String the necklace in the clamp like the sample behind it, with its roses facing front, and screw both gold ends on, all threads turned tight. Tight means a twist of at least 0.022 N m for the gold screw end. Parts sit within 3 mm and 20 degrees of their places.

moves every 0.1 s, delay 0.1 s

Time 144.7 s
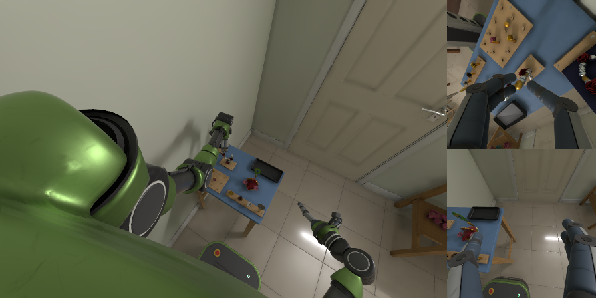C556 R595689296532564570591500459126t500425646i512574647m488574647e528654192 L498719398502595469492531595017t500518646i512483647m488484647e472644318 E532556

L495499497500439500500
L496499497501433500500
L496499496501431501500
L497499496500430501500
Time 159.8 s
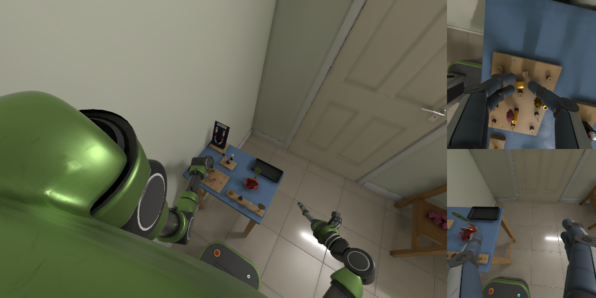C556 R595689296532564570591500459126t500425646i512574647m488574647e529654192 L470749373490599500544504590020t500519646i512482646m488482647e458658278 E532556

L500502499
hold
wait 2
Lt500495500i500505500m500505500
hold
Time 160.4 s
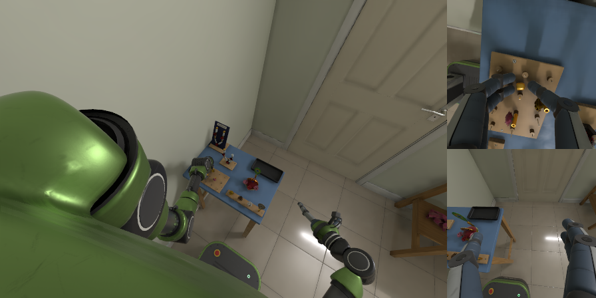C556 R595689296532564570591500459126t500425646i512574647m488574647e529654193 L470751373490599501544504590020t500519646i512482646m488482647e458658279 E532556

Lt500495500m500505500
Lt500495500i500505500m500506500
Lt500495500i500505500m500506500
Lt500500499i500505500m500501499
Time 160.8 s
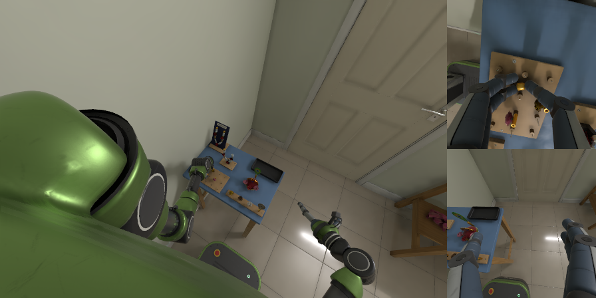C556 R595689296532564570591500459126t500425646i512574647m488574647e529654192 L470751373490599501544504590010t500514646i512487647m488487647e458658279 E532556

Lt500501499i500505500m500500499
Li500505500
Li500505500
Lt500497499i500500499m500503499
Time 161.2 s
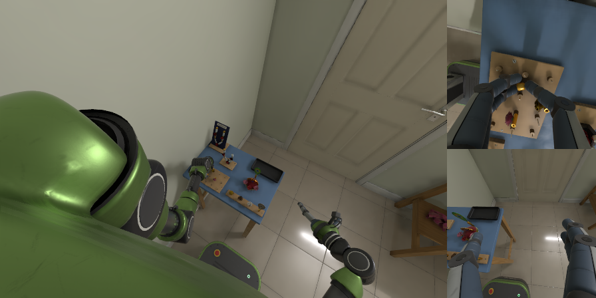C556 R595689296532564570591500459126t500425646i512574647m488574647e529654192 L470751373490599501544504590008t500514645i512492647m488487647e458658279 E532556

L499499498500503500500
L499499496500509500500i500499499
L498499494499515500500m500503499
L498499492500519500500
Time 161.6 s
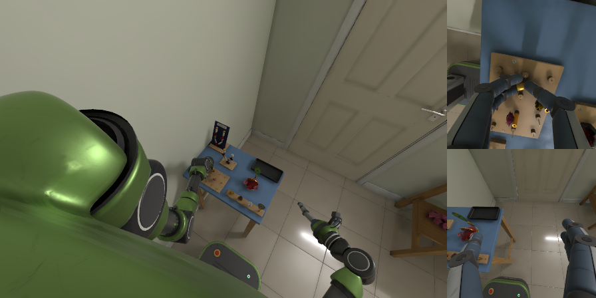C556 R595689296532564570591500459126t500425646i512574647m488574647e529654192 L470751372490599501547504588006t500513645i512493646m488487647e457658278 E532556

L499499492500520500500
L499499492500521500500
L499499494500517500500
L499499496500511500500
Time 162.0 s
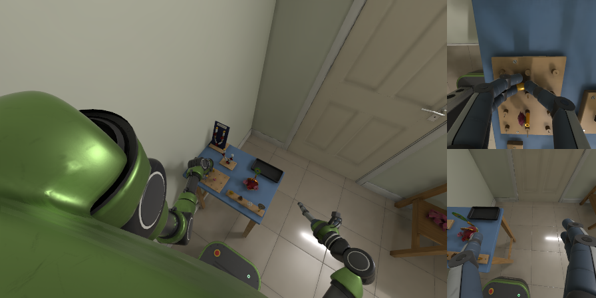C556 R595689296532564570591500459126t500425646i512574647m488574647e529654192 L470750370490599503565505576006t500513645i512493646m488487647e457658277 E532556

hold
hold
hold
hold
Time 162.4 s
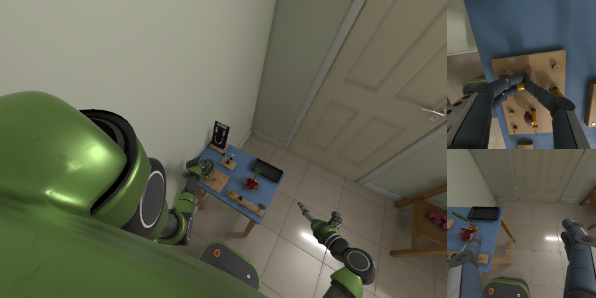C556 R595689296532564570591500459126t500425646i512574647m488574647e529654192 L470750369490599504572505569006t500513645i512493646m488487647e457658277 E532556

Lt500499500
Lm500501500
Lt500501500i500499500m500499500
Lt500502500i500497500m500497500
Lt500504500i500496500m500496500
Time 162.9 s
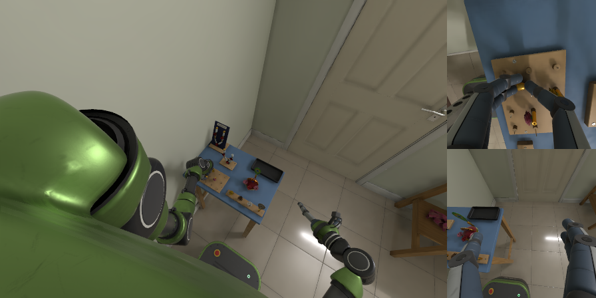C556 R595689296532564570591500459126t500425646i512574647m488574647e529654192 L470750369490599504572505570007t500514645i512493646m488486647e457658277 E532556

Lt500505500i500495500m500495500
Lt500503500i500492501m500497500
Lt500502500i500493501
hold
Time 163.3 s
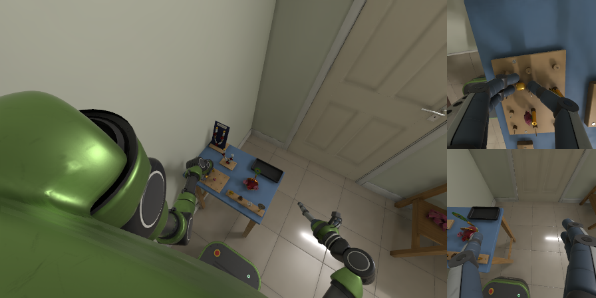C556 R595689296532564570591500459126t500425646i512574647m488574647e529654192 L470750369490599504572505570017t500518645i512486646m488482647e457658277 E532556

Li500497500
hold
hold
L500493499m500501500
L500486499500501500500
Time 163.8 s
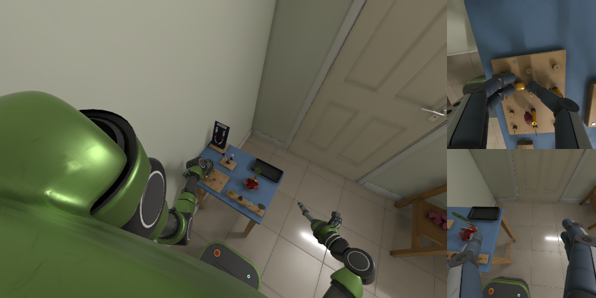C556 R595689296532564570591500459126t500425646i512574647m488574647e529654192 L470750369490599504572505570020t500519645i512482646m488482647e457658277 E532556

L500483499500505502500
L501484499499511504500
L501488499498520507500
L502492499497528509500
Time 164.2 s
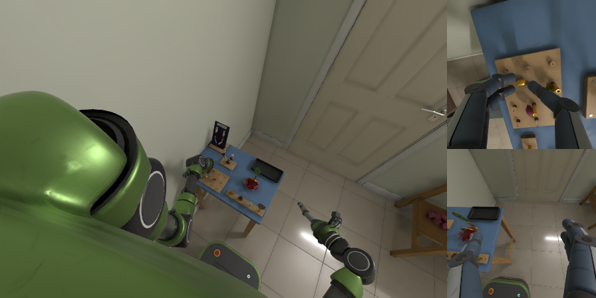C556 R595689296532564570591500459126t500425646i512574647m488574647e529654193 L470746369487599504576507564019t500519645i512482646m488483647e457658275 E532556

L501495499496537510500
L502495499496542511500
L502495499495546510500
L502495499495548508500
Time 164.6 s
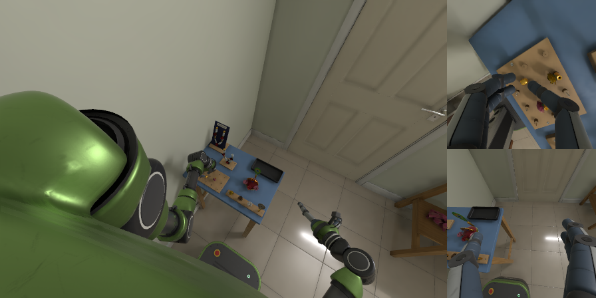C556 R595689296532564570591500459126t500425646i512574647m488574647e529654192 L470744369478597507594519528019t500519645i512482646m488483647e457658278 E532556

L501494499494548505500
L501495498493548502500
L501494499492548499500
L501495499490548496500
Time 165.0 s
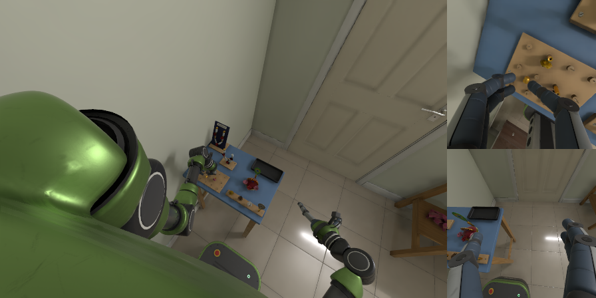C556 R595689296532564570591500459126t500425646i512574647m488574647e529654192 L470742369478597513593525474019t500519645i512482646m488483647e458658284 E532556

L501494500489546493500
L501495500487542490500
L501495500486534489500
L501497500487526490500
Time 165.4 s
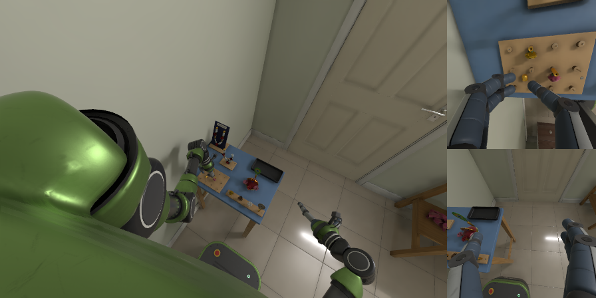C556 R595689296532564570591500459126t500425646i512574647m488574647e529654192 L471741369491599509570513429019t500519645i512482646m488483647e458656293 E532556

L501502500491516493500
L501506500
L501506499498503499500
L500504499499501500500
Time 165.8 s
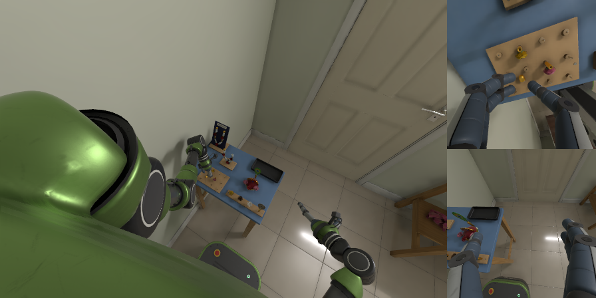C556 R595689296532564570591500459126t500425646i512574647m488574647e529654192 L472742369500600500556500417019t500519645i512482646m488483647e458652304 E532556

L500501499
hold
hold
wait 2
L500506499
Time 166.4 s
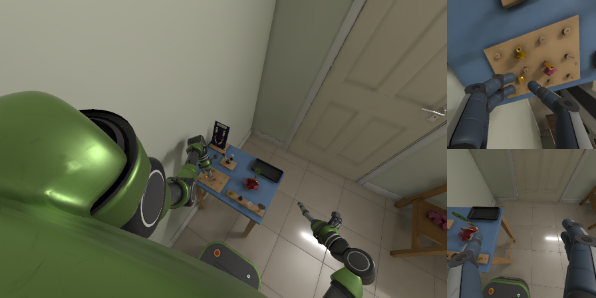C556 R595689296532564570591500459126t500425646i512574647m488574647e529654192 L472743369500600500555500417019t500519645i512482646m488483647e458652305 E532556

L500513499
L500517499500499500500
L500517499
L500514500501498499500
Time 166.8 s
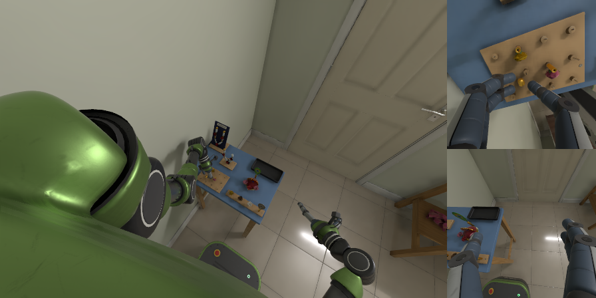C556 R595689296532564570591500459126t500425646i512574647m488574647e529654192 L472747369500600499556500417019t500519645i512482646m488483647e458651307 E532556

L500511499
L500507499
L500504499
hold
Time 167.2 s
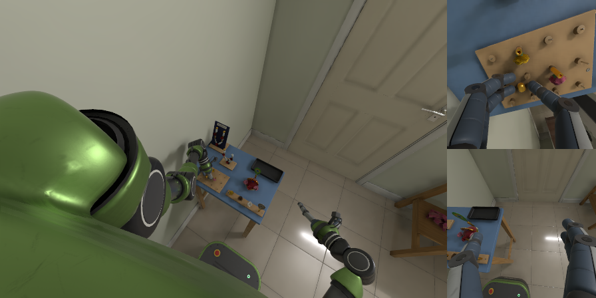C556 R595689296532564570591500459126t500425646i512574647m488574647e529654192 L472751369500600500557500418019t500519645i512482646m488483647e458650310 E532556

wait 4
Lm500499500
hold
hold
Lt500495500i500504500m500505500
hold
Li500504500
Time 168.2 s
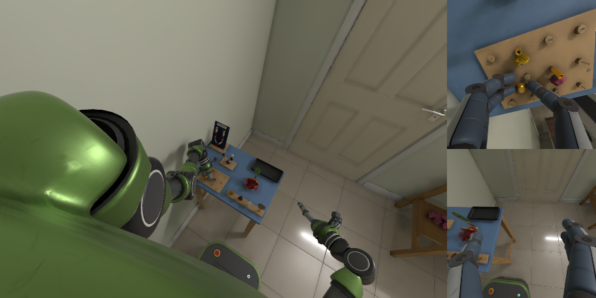C556 R595689296532564570591500459126t500425646i512574647m488574647e529654192 L472751369500600500557500418016t500517645i512484646m488484647e458650310 E532556

Lt500495500i500505500m500505500
Lt500495500m500505500
Li500505500m500505500
Lt500501500i500505500m500501500
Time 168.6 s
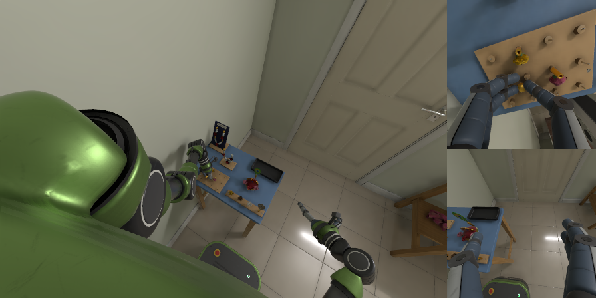C556 R595689296532564570591500459126t500425646i512574647m488574647e529654192 L472751369500600500557500418006t500512646i512489646m488488647e458650310 E532556

Lt500501500i500505500
Li500505500m500500499
Lt500497499i500501499m500503499
Lt500496499i500500499m500504499
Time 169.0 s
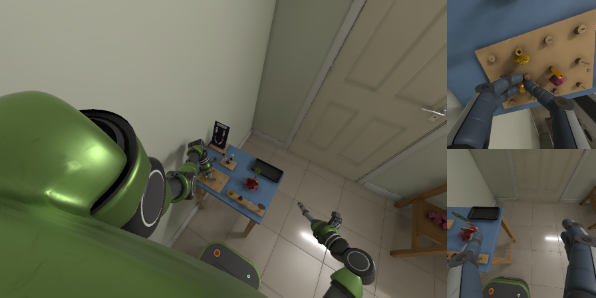C556 R595689296532564570591500459126t500425646i512574647m488574647e529654192 L472751369500600500557500418004t500513646i512494647m488488647e458650310 E532556

hold
L500498499
L500496499
L500492499
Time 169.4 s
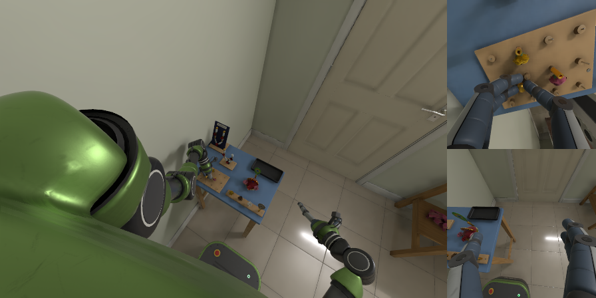C556 R595689296532564570591500459126t500425646i512574647m488574647e529654192 L472751369500600500557500418003t500511645i512494646m488489647e458650310 E532556

L500488500
L499484499
L499481499
L500483498
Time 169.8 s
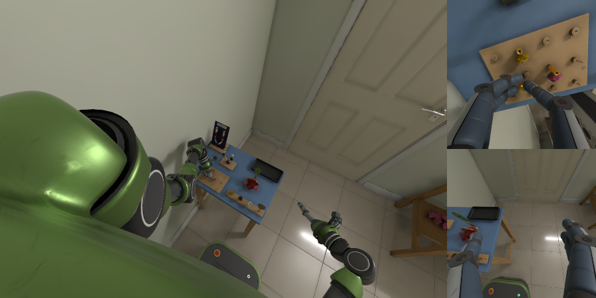C556 R595689296532564570591500459126t500425646i512574647m488574647e529654192 L472747369500600500557500418003t500511645i512494646m488489647e458651308 E532556

L500488499
hold
hold
hold
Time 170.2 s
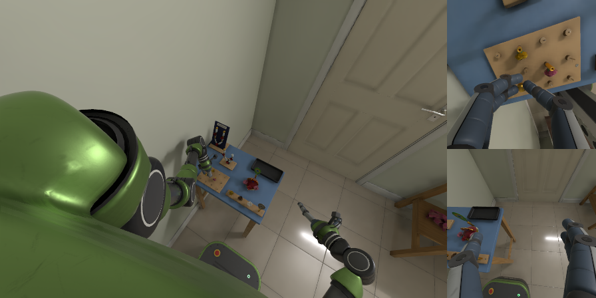C556 R595689296532564570591500459126t500425646i512574647m488574647e529654192 L472744369500600500557500418003t500511645i512494646m488489647e458652305 E532556

hold
L499500497506499496500
L499500496512498492500m500505498
L498501493520497486500
L497501491527496481500
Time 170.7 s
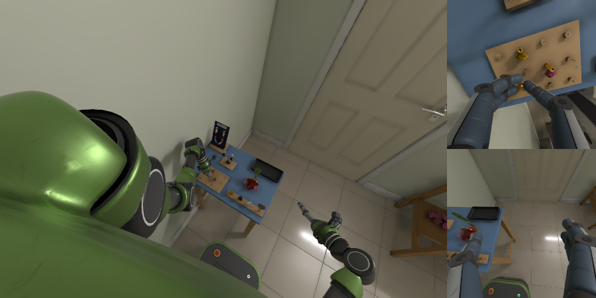C556 R595689296532564570591500459126t500425646i512574647m488574647e528654192 L471744369506600508558503419003t500511645i512494646m488489647e457653301 E532556

L497502489533494477500
L497502489537493476500
L497503489539491477500
L497504490540490481500
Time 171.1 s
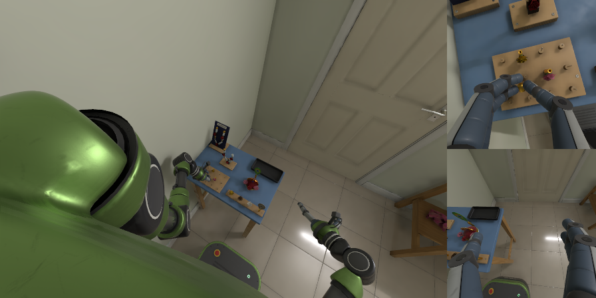C556 R595689296532564570591500459126t500425646i512574647m488574647e529654193 L472745367528586543565515426003t500511645i512494646m488489647e455658281 E532556

L497505491537490486500
L498507492532491492500
L498509494523493496500
L499512495514495499500
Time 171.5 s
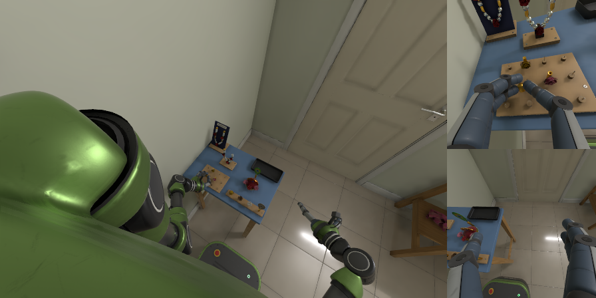C556 R595689296532564570591500459126t500425646i512574647m488574647e529654193 L471746366534557575576530442003t500511645i512494646m488489647e457658267 E532556

L499512497
L500510498503499500500
L500506499
hold
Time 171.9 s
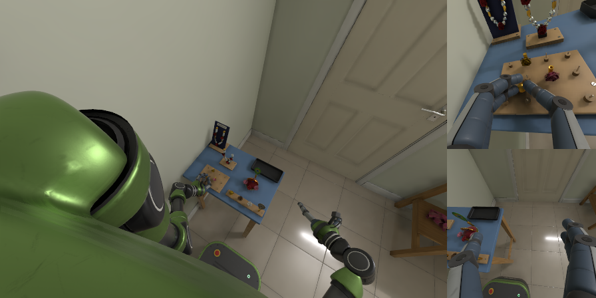C556 R595689296532564570591500459126t500425646i512574647m488574647e529654193 L471749365532550580578535448003t500511645i512494646m488489647e458658267 E532556

hold
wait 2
L500501500
hold
hold
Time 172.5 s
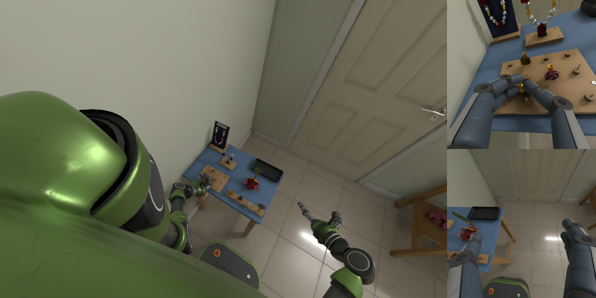C556 R595689296532564570591500459126t500425646i512574647m488574647e529654193 L471750365532550581578535448003t500511645i512494646m488489647e458658267 E532556

hold
hold
L499500499
hold
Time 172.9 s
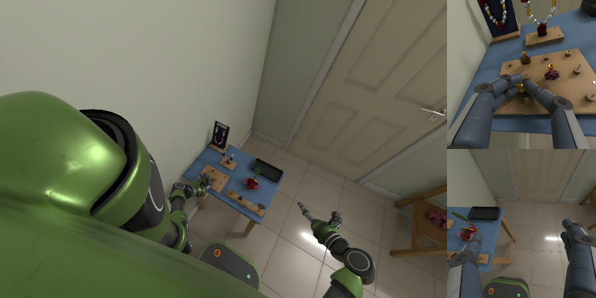C556 R595689296532564570591500459126t500425646i512574647m488574647e529654193 L471750365532550581578535448003t500511645i512494646m488489647e457659268 E532556

hold
hold
Lt500499499m500503499
Lt500501500m500500501
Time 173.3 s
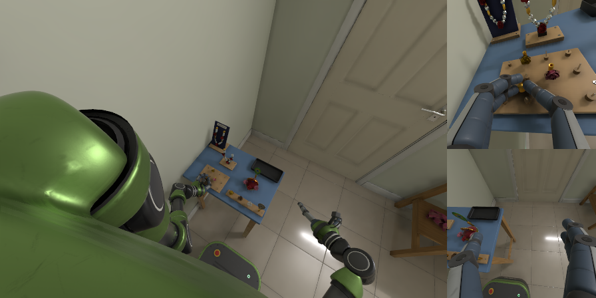C556 R595689296532564570591500459126t500425646i512574647m488574647e529654193 L471750365532550581578535448003t500511645i512494646m488489647e457659268 E532556

Lt500502500i500498500m500498500
Lt500503500i500497500m500497500
Lt500504500i500495500m500496499
Lt500505500i500492500m500495499
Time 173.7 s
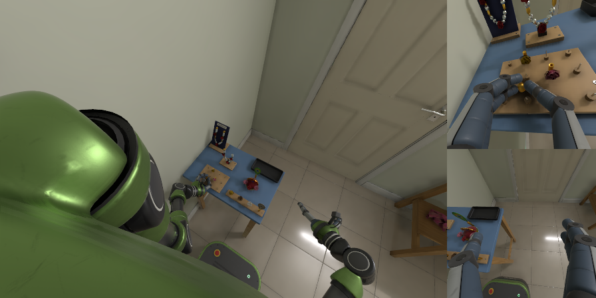C556 R595689296532564570591500459126t500425646i512574647m488574647e529654193 L471750365532550581578535448006t500513645i512492646m488487647e457659268 E532556

Li500493501
Lm500498500
Li500497501
hold
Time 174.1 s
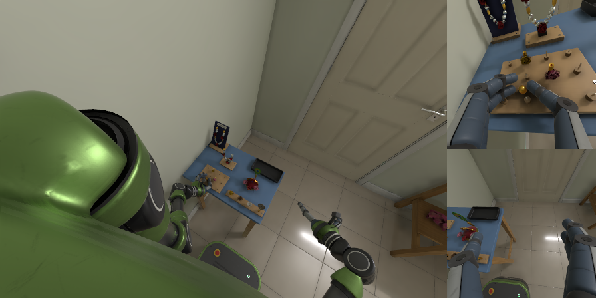C556 R595689296532564570591500459126t500425646i512574647m488574647e529654193 L471750365532550581578535448017t500518645i512484646m488483647e457659268 E532556

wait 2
L500492499m500501500
L500486499499500500500
L500482500494500499500
L501482500488501499500
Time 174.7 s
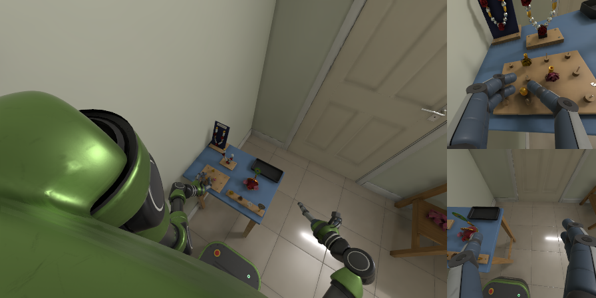C556 R595689296532564570591500459126t500425646i512574647m488574647e529654193 L471748365532551580578534448017t500518645i512484647m488483647e458658266 E532556

L501485501477501500500
L501487501468502503500
L500489503460502509500
L500490502455501515500
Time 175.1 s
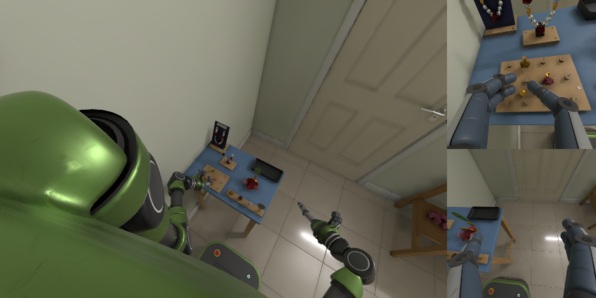C556 R595689296532564570591500459126t500425646i512574647m488574647e529654193 L471744365532570564577520439017t500518645i512484647m488484647e458658267 E532556

L501491503455500520500
L501491503457500523500
L502492502463500522500
L501493501471500519500
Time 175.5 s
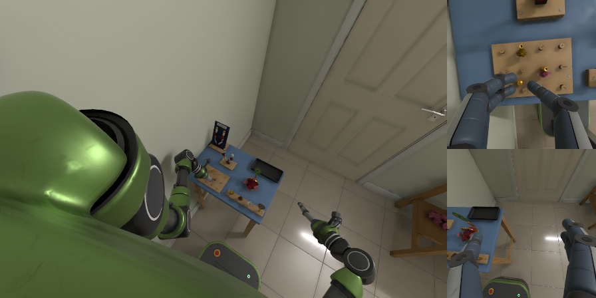C556 R595689296532564570591500459126t500425646i512574647m488574647e529654192 L471742365515597522574504433017t500518645i512484647m488484647e456658281 E532556

L501499500481500513500
L501505499
L500506498
L500504498
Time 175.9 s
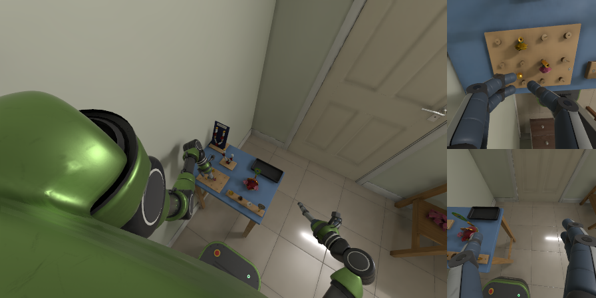C556 R595689296532564570591500459126t500425646i512574647m488574647e528654192 L471742365500600501573500432017t500518645i512484647m488484647e457655295 E532556

hold
L500500500500500500500
hold
hold
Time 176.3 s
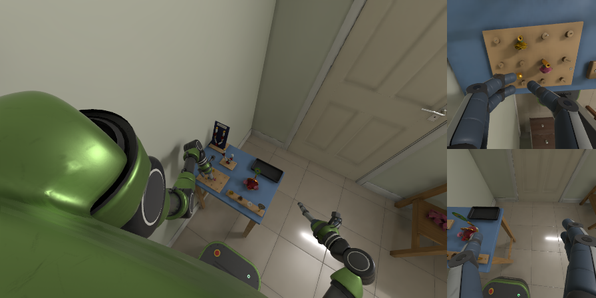C556 R595689296532564570591500459126t500425646i512574647m488574647e529654192 L471743365500600500574500432017t500518645i512484647m488484647e457655296 E532556

hold
hold
L500506499
L500512498
L500516499
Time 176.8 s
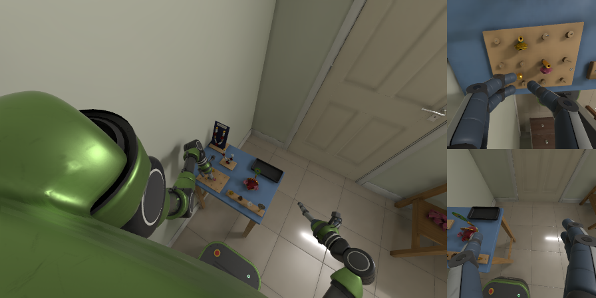C556 R595689296532564570591500459126t500425646i512574647m488574647e529654192 L471743365500600500574500432017t500518645i512484647m488484647e457655297 E532556

L500516499
L500514499
L500511499
L500507499
